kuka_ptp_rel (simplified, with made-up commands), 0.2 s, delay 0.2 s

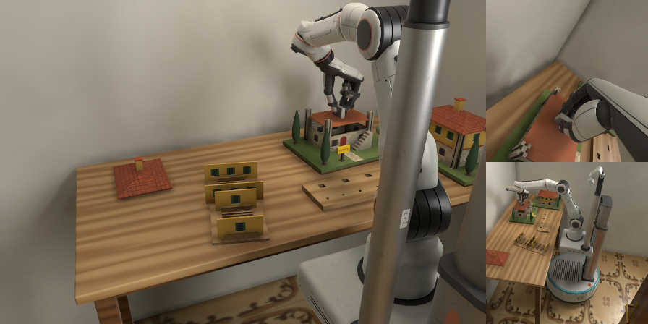R joints 6 22 84 -66 85 68, 662 -208 145, 0 -5 -100, 6 -100 5, 9, tips 21 52 177, 34 82 178, 9 82 178, -15 61 80, -31 58 74. Torso joints 374. Base. Camera -460 531 621, 84 -29 -46, -34 -94 -3

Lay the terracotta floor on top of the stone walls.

PTP_REL {A1 0.04, A2 0.38, A3 0.74, A4 0.11, A5 -1.08, A6 1.18}
GRIP(0.0)
